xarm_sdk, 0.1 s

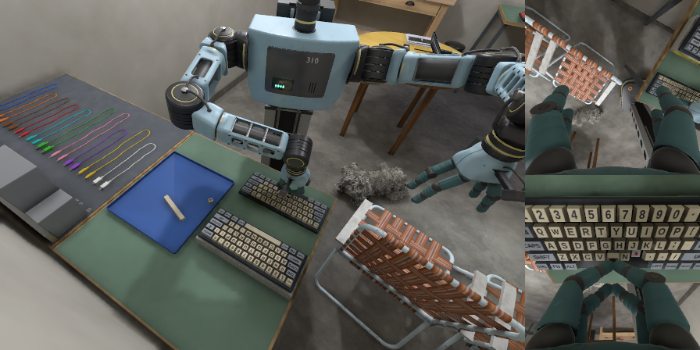R 343 44 60, -24 10 -97, -38 -93 0, 0, tips 19 -5 131, 19 8 131, -19 4 131, -19 -7 131. L 497 341 298, 0 0 -100, 0 -100 0, 112, tips 19 66 131, 19 -66 131, -19 -66 131, -19 66 131. Base. Camera 834 -35 688, -64 -4 -77, -13 99 6
right.set_servo_cartesian([342.6, 44.3, 60.2, 179.9, 15.1, -22.2])
right.set_gripper_position(0)
right.move_thumb(18.6, -5.4, 131.2)
right.move_index(18.6, 7.8, 131.2)
right.move_middle(-18.6, 4.4, 130.6)
right.move_ring(-18.6, -7.0, 130.5)
left.set_servo_cartesian([496.6, 340.8, 297.8, 179.9, 0.1, 0.0])
left.set_gripper_position(850)
left.move_thumb(18.6, 66.1, 131.0)
left.move_index(18.6, -66.1, 131.0)
left.move_middle(-18.6, -66.1, 131.0)
left.move_ring(-18.6, 66.1, 131.0)
base.move(0.0, 0.0, 0.0)

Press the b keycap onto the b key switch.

right.set_servo_cartesian([341.4, 45.2, 54.7, 179.9, 15.1, -22.2])
right.move_thumb(18.6, 1.9, 126.9)
right.move_index(18.6, -4.1, 125.3)
right.move_middle(-18.6, -6.0, 125.4)
right.move_ring(-18.6, 2.7, 126.1)
left.set_servo_cartesian([496.6, 340.6, 297.9, 180.0, 0.2, 0.0])
